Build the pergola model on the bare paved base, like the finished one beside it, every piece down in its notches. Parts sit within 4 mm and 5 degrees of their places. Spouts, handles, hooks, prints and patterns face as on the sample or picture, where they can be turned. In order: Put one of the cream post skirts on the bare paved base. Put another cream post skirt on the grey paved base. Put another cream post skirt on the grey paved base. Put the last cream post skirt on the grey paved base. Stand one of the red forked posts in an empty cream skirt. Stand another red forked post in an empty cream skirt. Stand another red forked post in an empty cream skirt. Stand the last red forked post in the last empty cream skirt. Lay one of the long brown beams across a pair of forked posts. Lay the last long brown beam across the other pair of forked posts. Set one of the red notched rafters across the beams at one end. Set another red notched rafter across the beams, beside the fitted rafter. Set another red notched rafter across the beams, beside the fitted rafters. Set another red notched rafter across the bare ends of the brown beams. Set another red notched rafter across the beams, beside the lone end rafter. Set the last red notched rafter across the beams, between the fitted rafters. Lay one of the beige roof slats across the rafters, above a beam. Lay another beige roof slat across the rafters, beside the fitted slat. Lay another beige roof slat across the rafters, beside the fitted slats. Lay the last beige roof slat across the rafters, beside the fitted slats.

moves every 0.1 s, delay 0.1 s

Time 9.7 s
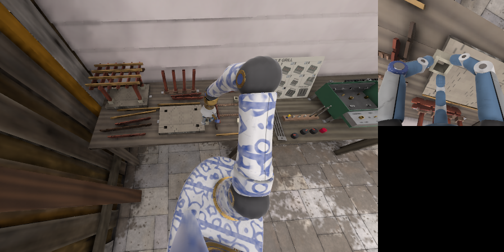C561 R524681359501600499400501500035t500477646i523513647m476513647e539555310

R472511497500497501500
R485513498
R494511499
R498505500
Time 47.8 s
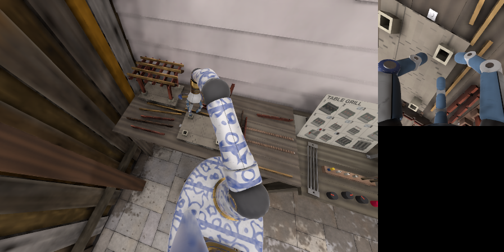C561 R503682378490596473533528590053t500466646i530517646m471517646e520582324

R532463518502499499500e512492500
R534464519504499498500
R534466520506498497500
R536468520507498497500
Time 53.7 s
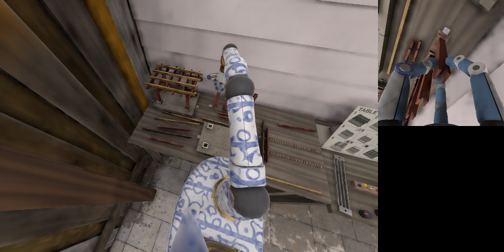C561 R548659406500600498528502596019t500484647i516509648m484509648e540582327

hold
R500491500
R500482499
R499475496
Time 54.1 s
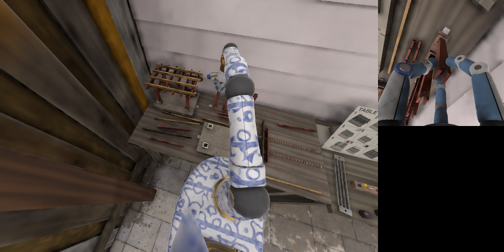C561 R548657406500600498528502596019t500485646i516509646m484509646e540581327

R497474491
R493473478
R489475464
R486479453
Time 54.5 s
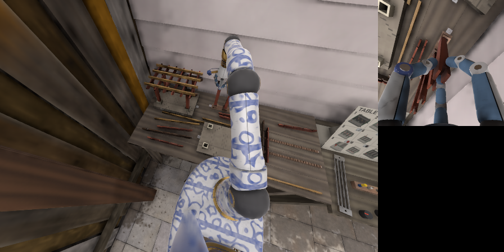C561 R546647399500600499528501596019t500485646i516509646m484509647e538572322

R485484449
R485490447
R484495445
R484495446
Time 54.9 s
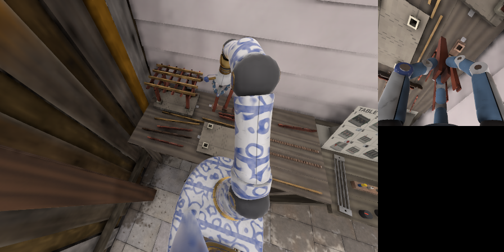C561 R540641378500600499528501596019t500485646i516509646m484509647e534551306

R485494449
R487495456
R489499464
R493505477
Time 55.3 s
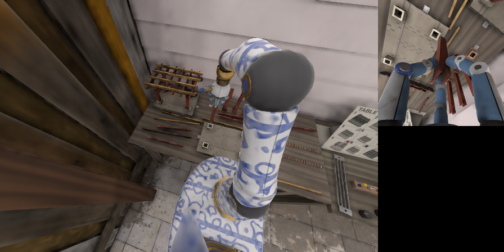C561 R534640358500600499528501596019t500485646i516509646m484509647e533539289

R497510489
R499508496
hold
hold
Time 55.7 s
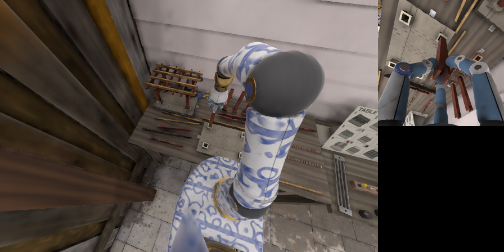C561 R533643353500600499528501596019t500485646i516509646m484509647e533537285

hold
R501504499
R502508498499501500500
R502509498
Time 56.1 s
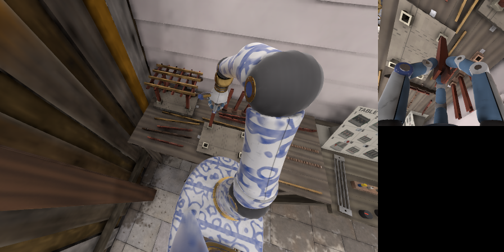C561 R533644353500600498528502596019t500485646i516509646m484509647e533537285

R501509499500501500500
R500511499
R500515498
R500518499t500499501i498500502m501500501e495505507
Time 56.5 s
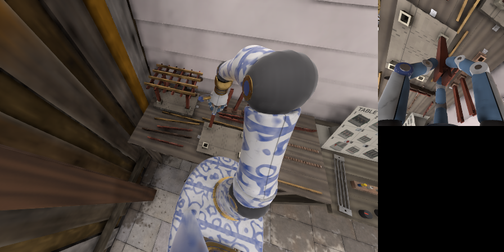C561 R533647353500600498530502595017t500486646i516508646m484508646e533538287

R500516499t500497502i496500502m502502502e495505507
R500513499i494500501m503503502e496504506
R501510500t500499500i493500500m505502501
R500512501i492500498m507501499
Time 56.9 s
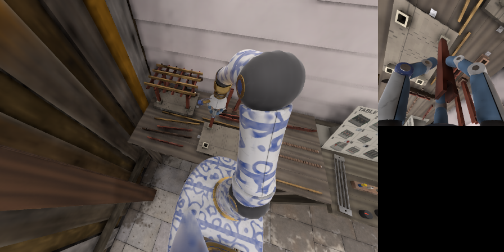C561 R534653352500600498530502595020t500484647i516509648m483510649e531540290

R500515502499500501500i492500496m509498496
R501514501
R501511501
R500507500i500500498m503496497
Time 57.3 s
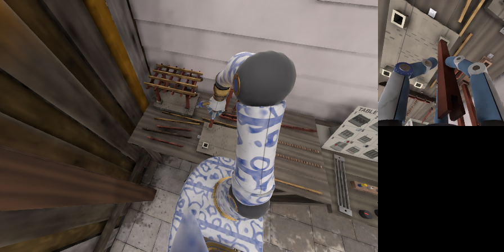C561 R534658353499600497530503595020t500484647i515509647m483511648e531542293

Ri499499498m504495496
R500503499499500500500i498499498m505495496
Ri495500499m506497496
R500500500i493501500m506499498
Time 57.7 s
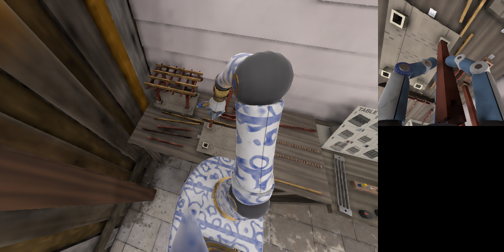C561 R534659353499600497530503595019t500484647i517508646m484507645e530543294

Ri491502500m507502500
hold
hold
R500499500
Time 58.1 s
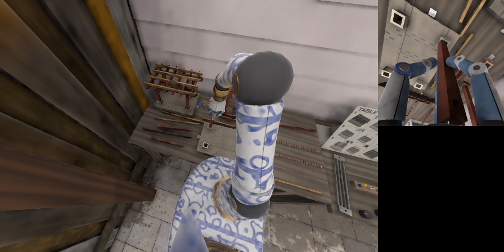C561 R534659353499600496530504595019t500484647i516510648m484508647e530543294

R499498500501499500500
R499497499503495499500
R499497497505492499500
R499498497504494499500
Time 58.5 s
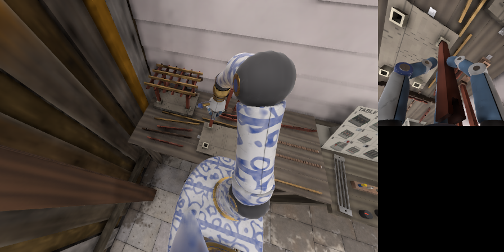C561 R534658353500600498527502596020t500484647i516511648m484509647e531542293

hold
hold
hold
R500502497500499500500
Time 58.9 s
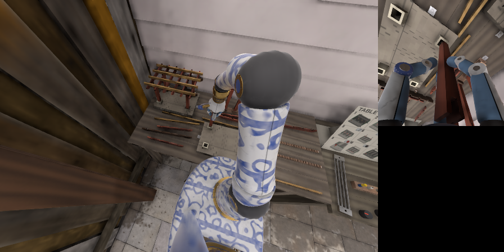C561 R533658352500600502522498598020t500484647i516511648m484509647e531541291

R499505495500498500500
R499506496
R500507498
Ri499498498m502501499
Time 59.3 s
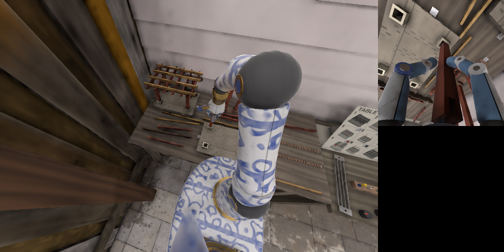C561 R533660351500600502520498598019t500484647i516510648m484508647e531540291

Ri498496497
Rm504502498
Ri495497496m505503498
Ri494498496m506503498
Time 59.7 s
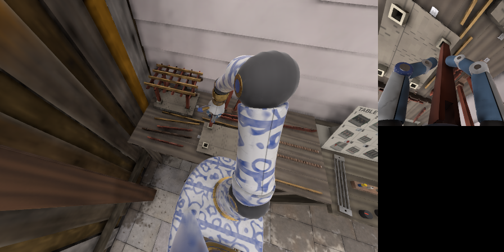C561 R533661351500600502520498598019t500484647i517507646m484508646e531541292

R500499500i491500497m507503499
R500497501499500501500
R501496503495503502500
R501497506492506503500
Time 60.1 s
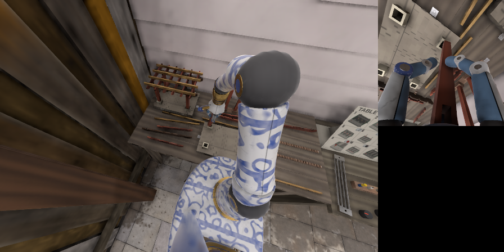C561 R533660351500600501521500598020t500484647i516507646m484513647e531541292

R501498505494505502500
hold
hold
hold
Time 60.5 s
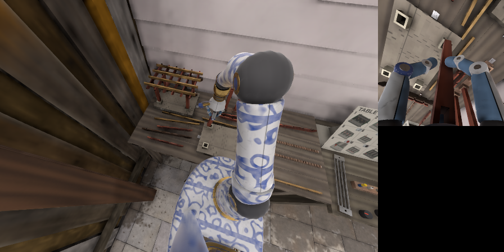C561 R533659352497600494526507596020t500484647i516507646m484513648e531543295

R499499500499503499500
R499498500499507497500
R498498500499509496500
R498498499499511495500
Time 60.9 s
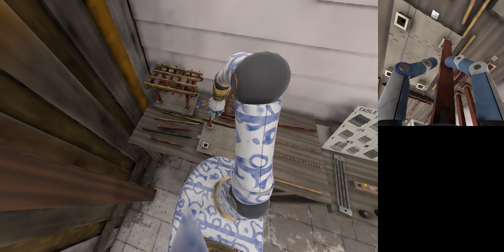C561 R533659352500600493532507594020t500484647i516507646m484513648e530543295

R498499500499511495500
R498500501499511495500
R498501501499510495500
R499501501499508496500
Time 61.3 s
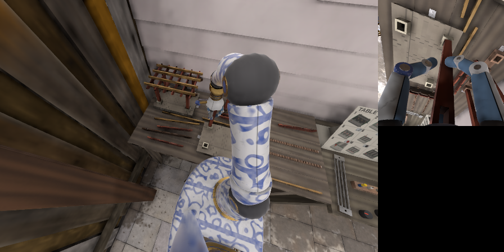C561 R532659352505599491547506588020t500484647i516507646m484513648e526544295

R499500501499505498500
hold
R501500500500500500500
hold
